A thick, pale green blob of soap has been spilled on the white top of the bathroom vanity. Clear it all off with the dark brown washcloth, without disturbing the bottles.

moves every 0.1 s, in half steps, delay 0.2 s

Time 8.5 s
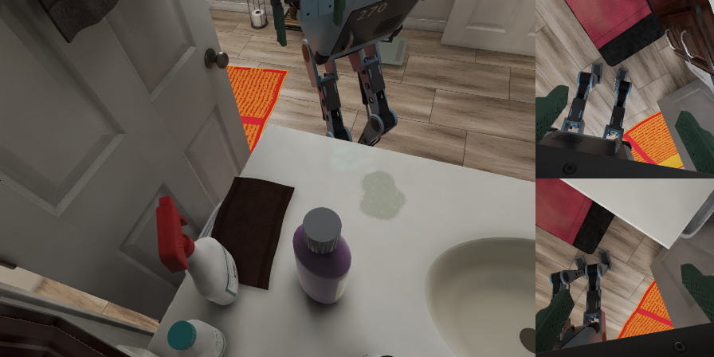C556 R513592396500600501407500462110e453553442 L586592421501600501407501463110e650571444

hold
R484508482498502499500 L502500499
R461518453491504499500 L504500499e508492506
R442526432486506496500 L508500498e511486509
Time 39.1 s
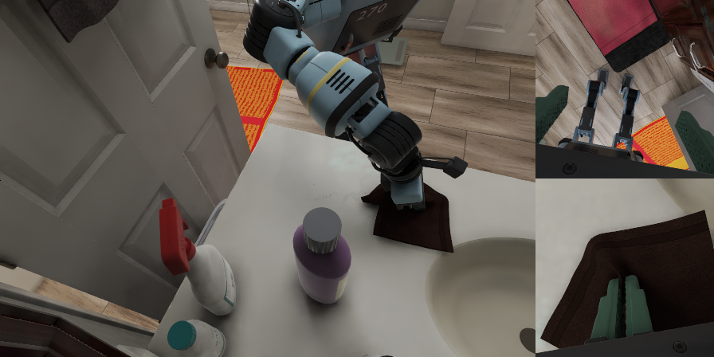C556 R562654327542591491479500402005e494585392 L603592418500600501407501463110e665560456

R515508521
R518508538
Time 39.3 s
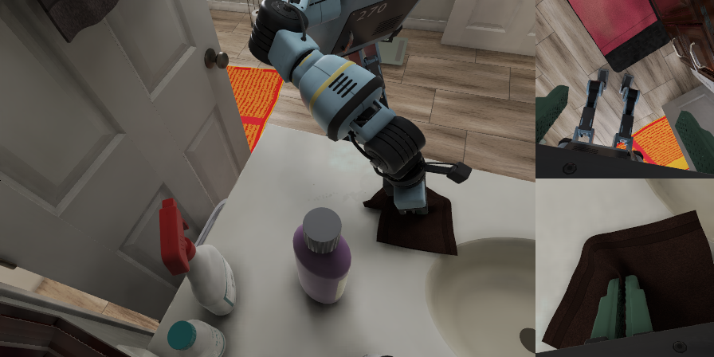C556 R563654326541591491479500402005e497586392 L603592418500600501407501463110e665560456

R513508544e475494508
R505508538e476500505
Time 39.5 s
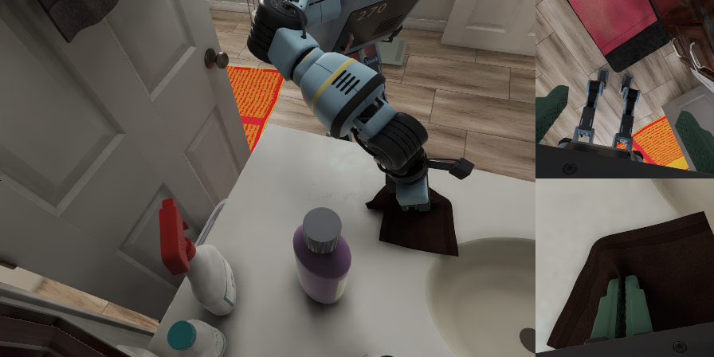C556 R565654328542591491479500402005e496585392 L603592417500600501407501463110e665560456

R493508517e482504503
R478508496
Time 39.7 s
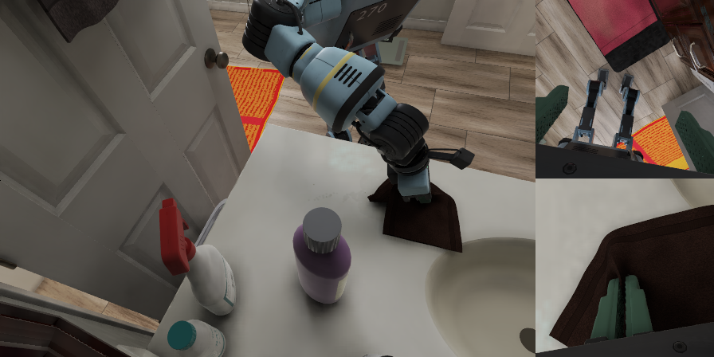C556 R566654333542590491479499402005e494584393 L603592418500600501407501463110e665560456

R467508475
R462508459
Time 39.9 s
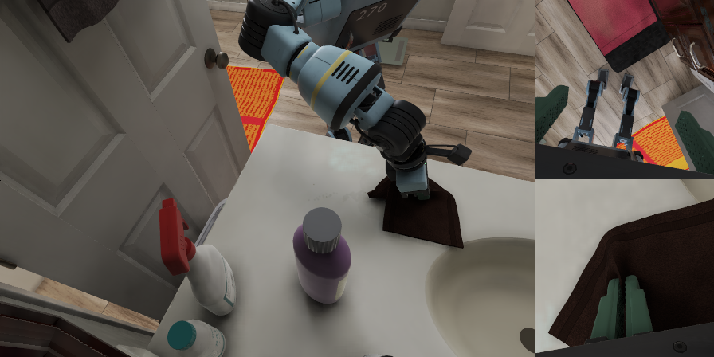C556 R565654334542590491479499402005e492584393 L603592418500600501407501463110e665560456

R462508459
R467508468
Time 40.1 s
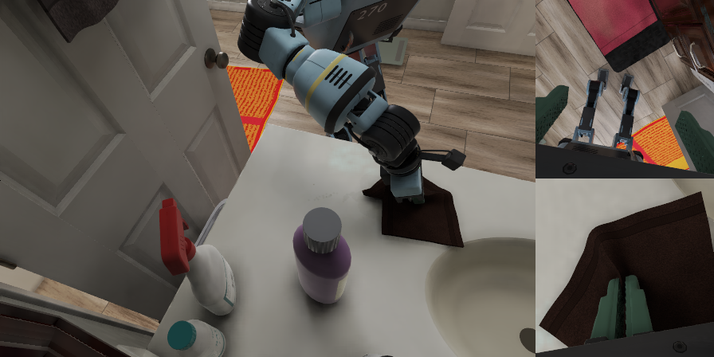C556 R562653331542590491479500402005e491585393 L603592418500600501407501463110e665560456

R474508489
R478508511
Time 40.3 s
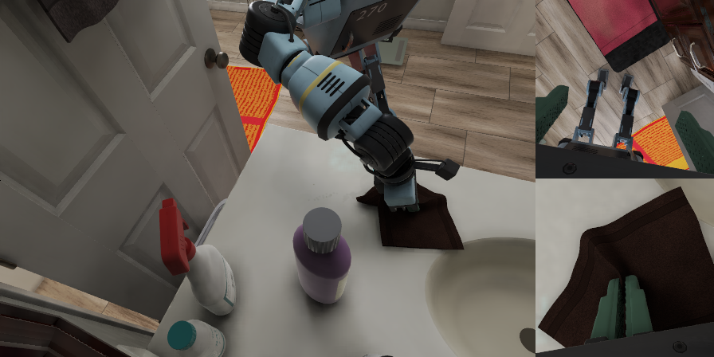C556 R558654327542590491479500402005e492587393 L603592418500600501407501463110e665560456

R481508533
R485508546
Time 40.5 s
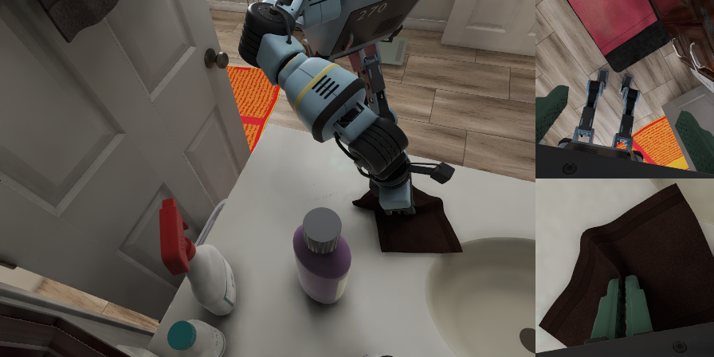C556 R556654326542590491479500402005e491588393 L603592417500600501407501463110e665560456

R485508546
R483508534
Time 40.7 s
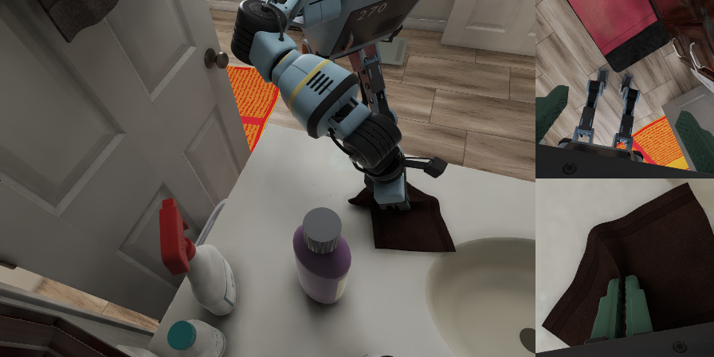C556 R555654330542590491479499402005e487586394 L603592417500600501407501463110e665560456

R478508511
R473508487
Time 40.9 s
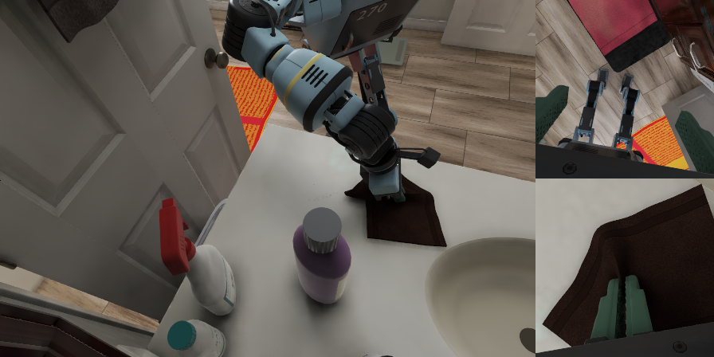C556 R553654335542590491479499402005e483585396 L603592418500600501407501463110e665560456

R469508468
R466508456
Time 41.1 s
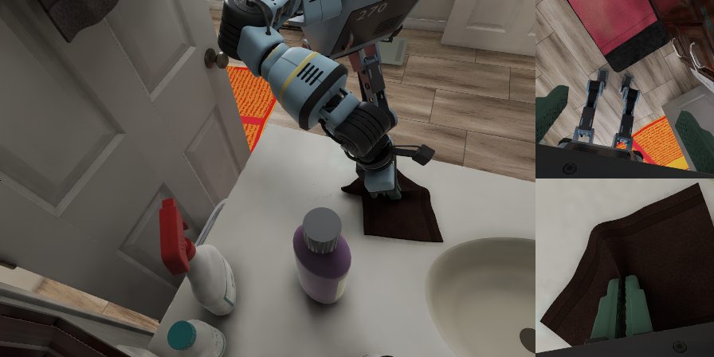C556 R551654335542590491479500402005e481585397 L603592418500600501407501463110e665560456

R461508460
R454508472
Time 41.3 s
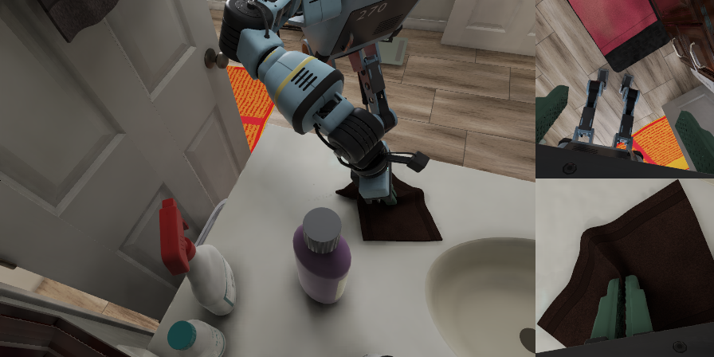C556 R549654333542590491479500402005e481586397 L603592418500600501407501463110e665560456

R446508496
R437508519
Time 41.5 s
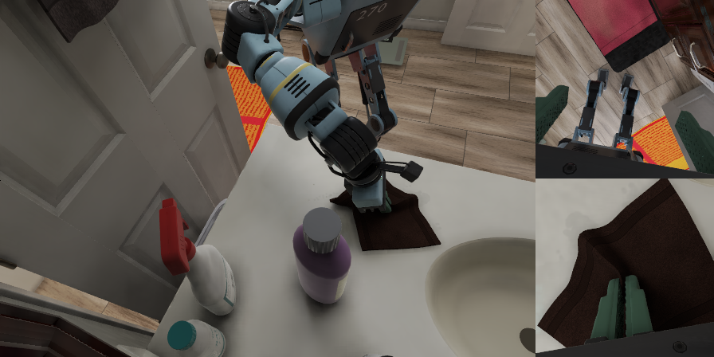C556 R544654327542590491479500402005e482587396 L603592418500600501407501463110e665560456

R430508536
R427508543
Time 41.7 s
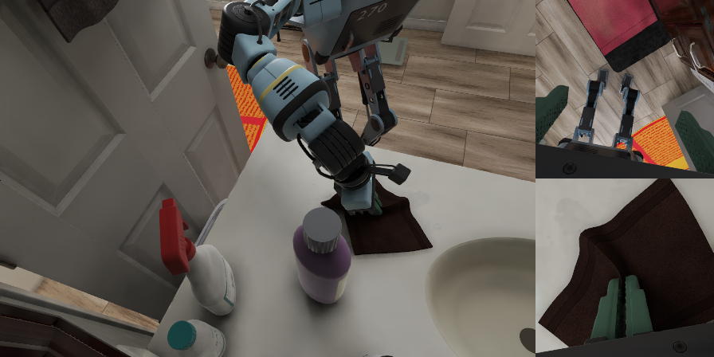C556 R539654328542590491479500402005e479588397 L603592417500600501407501463110e665560456

R423508536501500502500e438498542
R420508525
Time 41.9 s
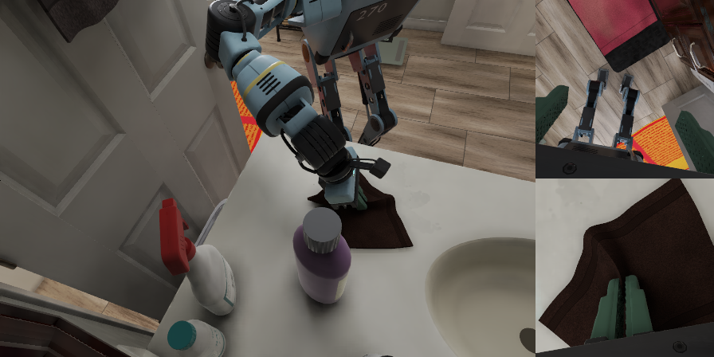C556 R532654332542590491479500402005e472588401 L603592418500600501407501463110e665560456

R417508509
R417508496
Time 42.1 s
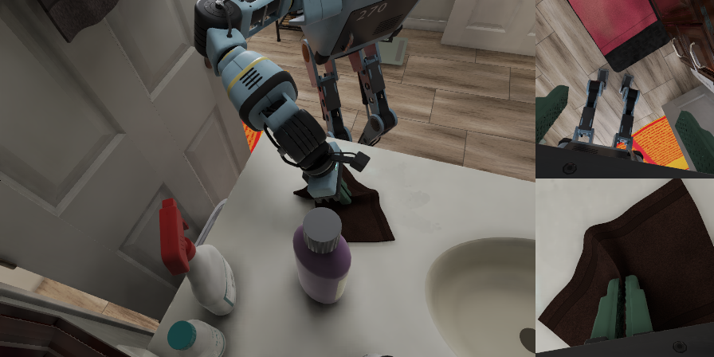C556 R524654335542590490479499402005e465588405 L603592418500600501407501463110e665560456

R420508491
R425506494
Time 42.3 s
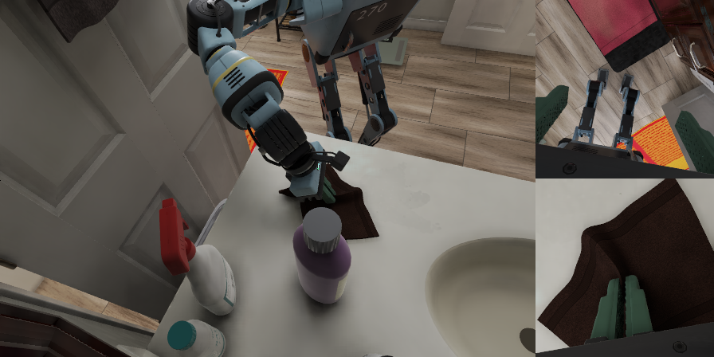C556 R515654336542590490479499402005e461588408 L603592418500600501407501463110e665560456

R429506499
R434508502
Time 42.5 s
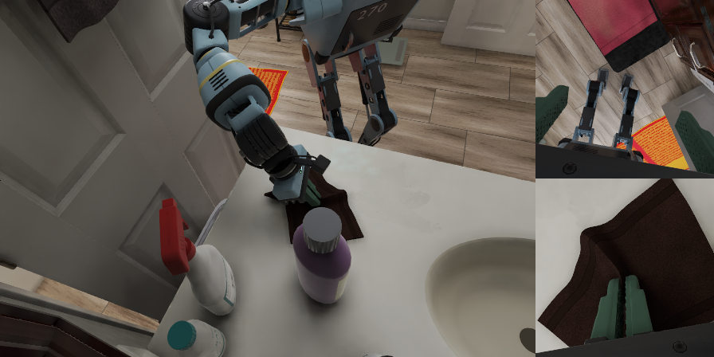C556 R508654335542590491479499402005e458590410 L603592418500600501407501463110e665560456

R434506503
R437506505
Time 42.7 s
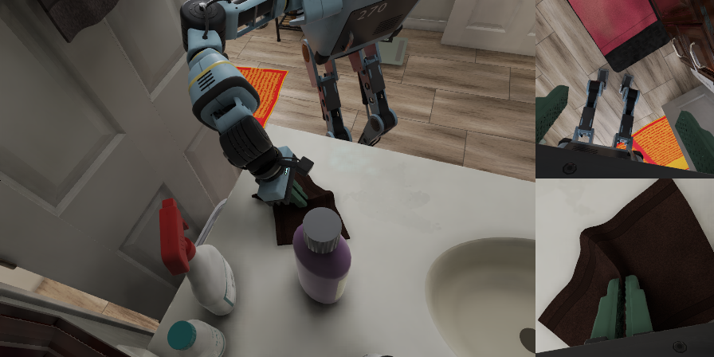C556 R500654335542590491479499402005e456591412 L603592418500600501407501463110e665560456

R437506505
R443506505
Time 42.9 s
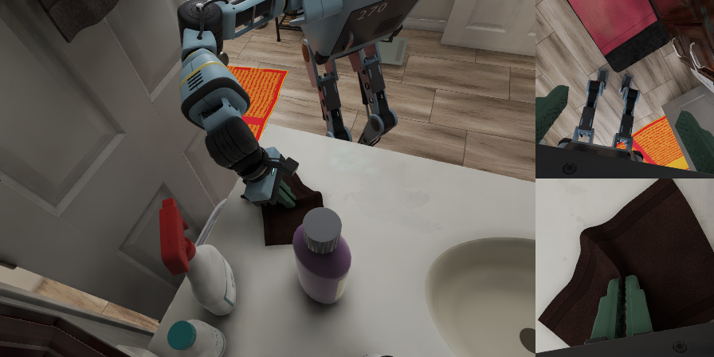C556 R494653335542590491479499402005e454592414 L603592418500600501407501463110e665560456

R464506505
hold
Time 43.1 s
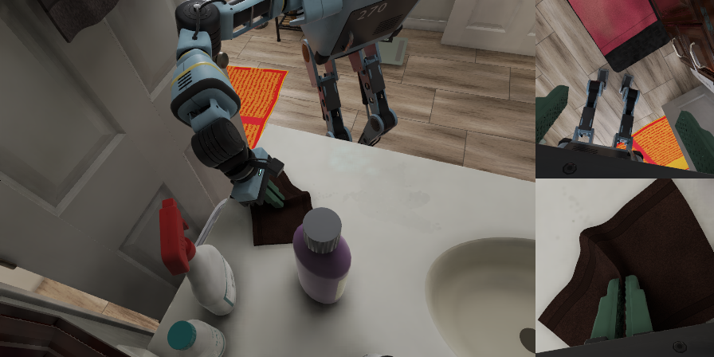C556 R488653336542590491479500402005e452593415 L603592418500600501407501463110e665560456

hold
hold
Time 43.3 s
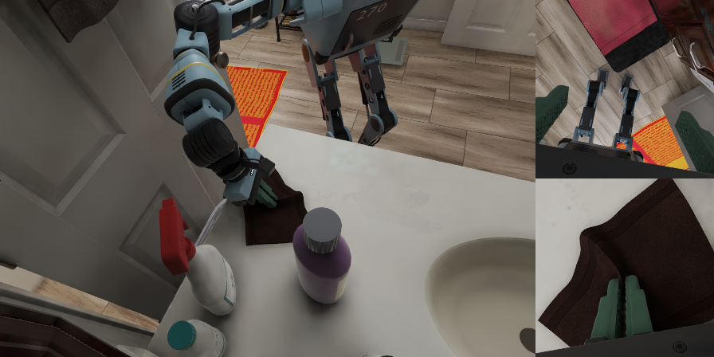C556 R485653336542590491479500402005e451593416 L603592418500600501407501463110e665560456

R496506501
hold
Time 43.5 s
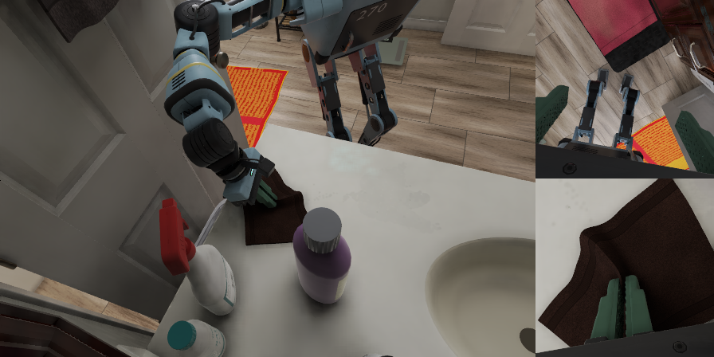C556 R485654336542590491479500402005e451593416 L603592418500600501407501463110e665560456

hold
hold
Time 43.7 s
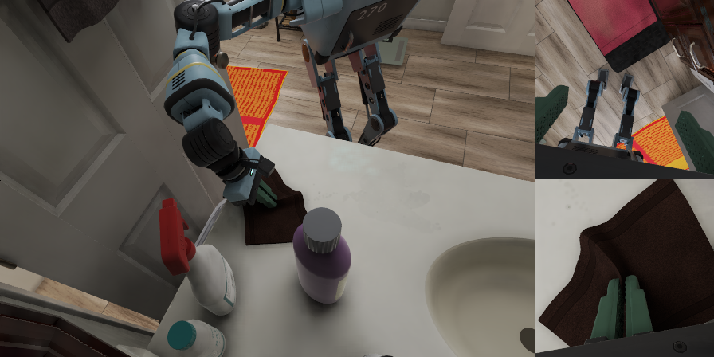C556 R485654336542590491479499402005e451593416 L603592418500600501407501463110e665560456

hold
hold
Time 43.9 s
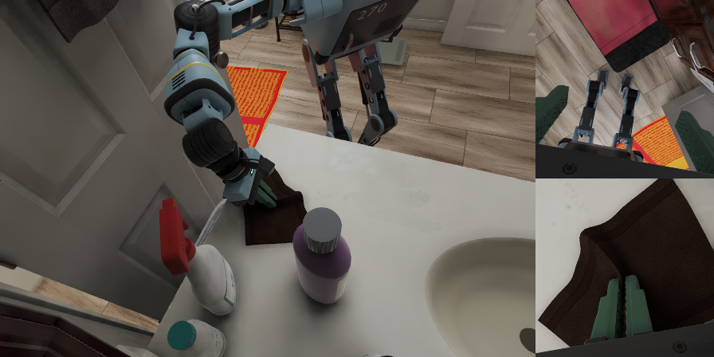C556 R485654336542590491479500402005e451593416 L603592418500600501407501463110e665560456

hold
hold
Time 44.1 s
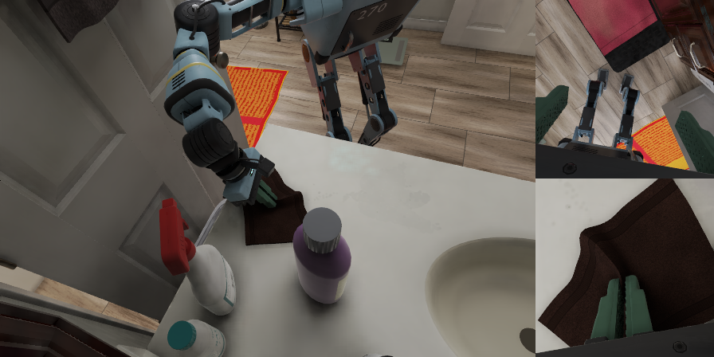C556 R485654336542590491479500402005e451593416 L603592418500600501407501463110e665560456

R496506501500500500540
R496506501500500500540
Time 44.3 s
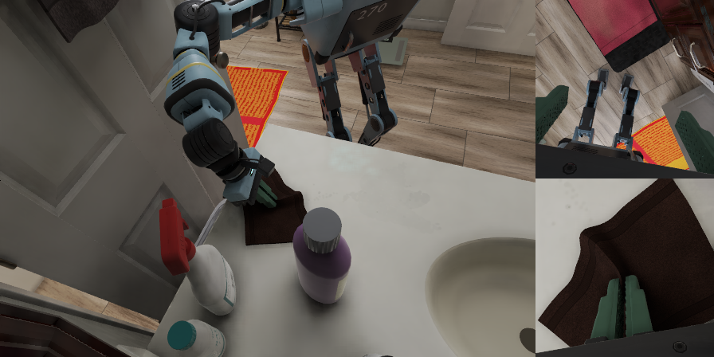C556 R485654336542590491479500402005e451593416 L603592418500600501407501463110e665560456

R498504501502500501540
R500502500502500501531
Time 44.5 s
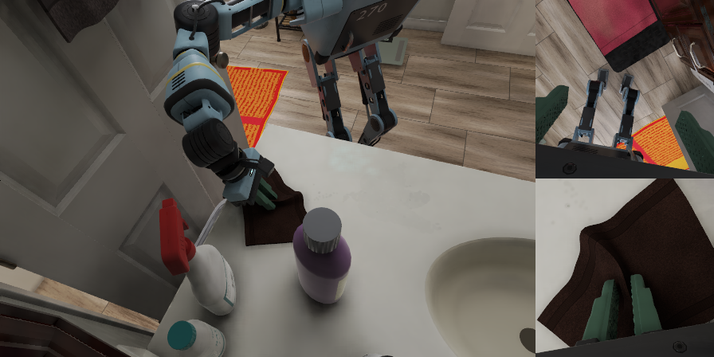C556 R485654336542590491479499402022e451593417 L603592417500600501407501463110e665560456

R500502500500500500500
hold
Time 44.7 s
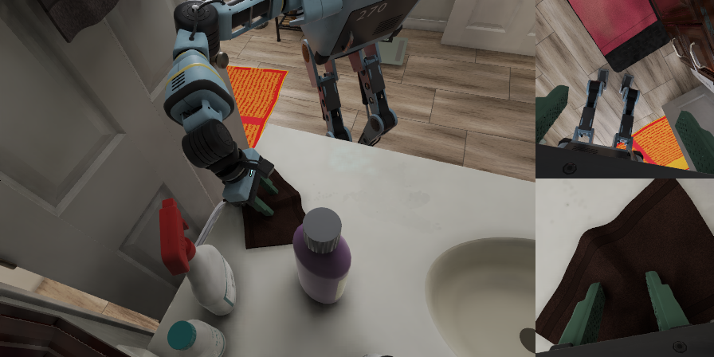C556 R485654336541591491479500402050e451593416 L603592417500600501407501463110e665560456

hold
R498486501
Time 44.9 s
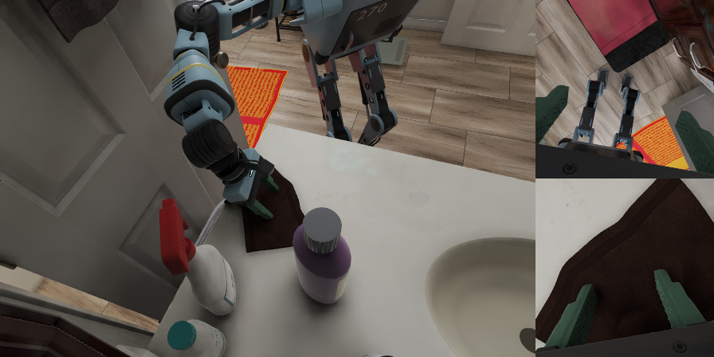C556 R485654336541591491479500402060e452593416 L603592417500600501407501463110e665560456

R498462501501500502525
R494438502501500504500
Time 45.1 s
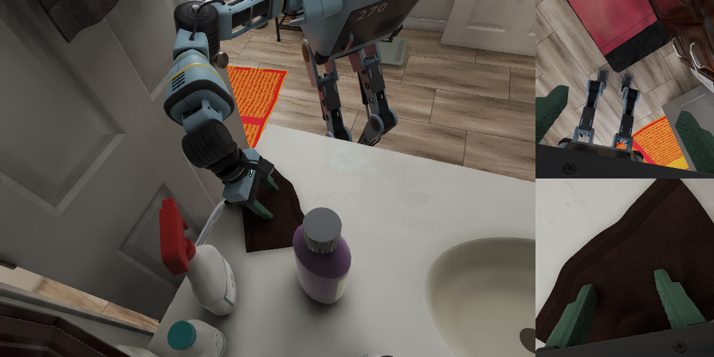C556 R485654336541591491479500402060e451593416 L603592417500600501407501463110e665560456

R489424504501500510536
R483414505502500514500
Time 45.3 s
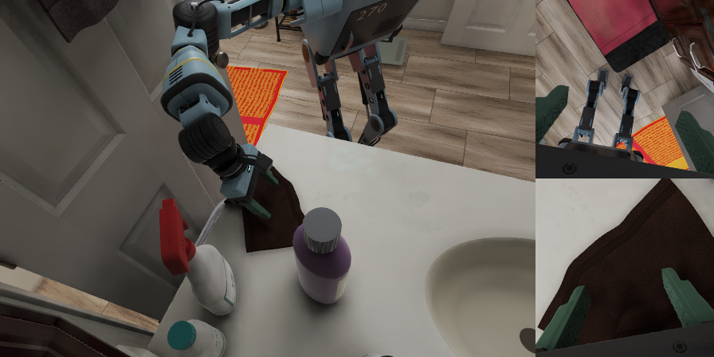C556 R484649336541591492479500402081e451592417 L603592417500600501407501463110e665560456

R478410505505500515500
R475410506505500515500
